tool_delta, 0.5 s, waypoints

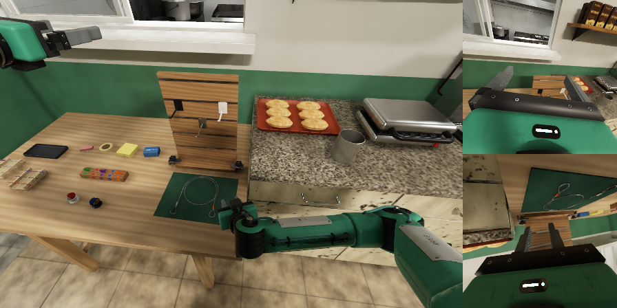R -3 581 369, -23 53 82, -96 0 -27, 36. L -314 86 435, 29 7 95, 95 3 -30, 110. Camera 677, 0 69 72, 100 0 0

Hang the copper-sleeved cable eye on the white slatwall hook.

R515565548529531524497 L500499499500500500500
